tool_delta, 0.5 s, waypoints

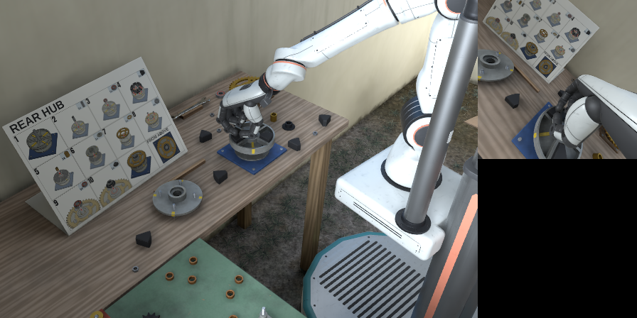R -12 882 1169, -2 100 -2, -89 -1 45, 0, tips 24 54 153, 26 79 155, 9 62 105, -14 57 93, -30 56 84. Base. Camera 957, -1 64 77, 100 1 0

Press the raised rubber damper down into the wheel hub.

R498497519501500500500t502515494i502488495m500500490r500500492l501502493 B500500500
